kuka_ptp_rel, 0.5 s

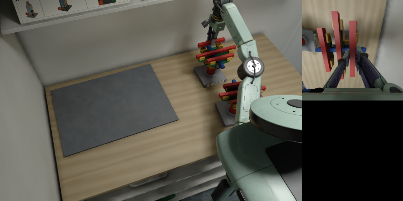R joints 37 112 -85 39 -79 111 -86, 849 -175 252, -1 1 -100, 100 1 -1, 15. Torso joints 612. Base. Camera -98 515 1250, 55 -20 -81, -32 -95 1

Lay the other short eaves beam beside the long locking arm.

PTP_REL {A1 0.74, A2 -1.11, A3 -0.37, A4 0.35, A5 -0.48, A6 -1.26, A7 -1.08}
GRIP(0.2)
